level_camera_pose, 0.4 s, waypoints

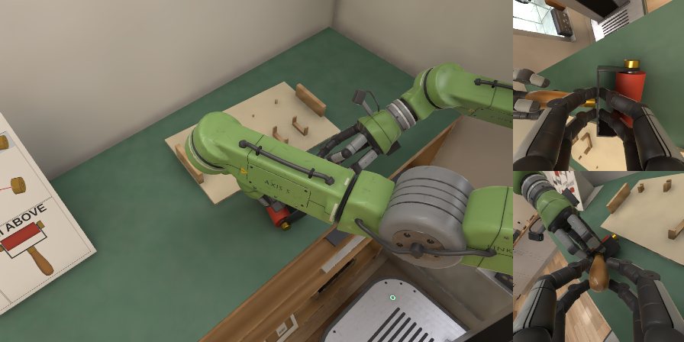R 152 623 486, -78 53 -33, 1 54 84, 22, tips 18 -19 147, 18 19 147, -18 19 147, -18 -19 147. L 74 661 454, 51 83 24, -77 56 -31, 0, tips 18 5 146, 18 -7 146, -18 -7 146, -18 6 146. Base. Camera 712, 1 80 60, 100 -1 0
R538656371422553467501554584022t500500500i500500500m500500500r500500500 L519665363551583524423556469000t500500500i500500500m500500500r500500500 B500500500

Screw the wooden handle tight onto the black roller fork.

R538655372422553467456491590022m500501500r500499500 Lt500479488i500531480m500534477r500465475
